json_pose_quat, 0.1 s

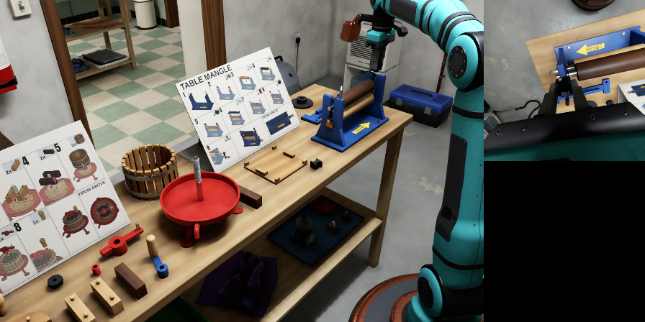R 586 -422 208, 0 0 -100, 0 100 0, 26. Base. Camera -119 894 765, 61 -57 -55, -70 -71 -4
{"arm": {"position": [0.586, -0.422, 0.208], "rotation": [0.000, -0.002, 1.000, 0.001], "gripper": 0.026}, "base": [0.000, 0.000, 0.000]}

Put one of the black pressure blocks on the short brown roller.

{"arm": {"position": [0.586, -0.422, 0.190], "gripper": 0.001}}
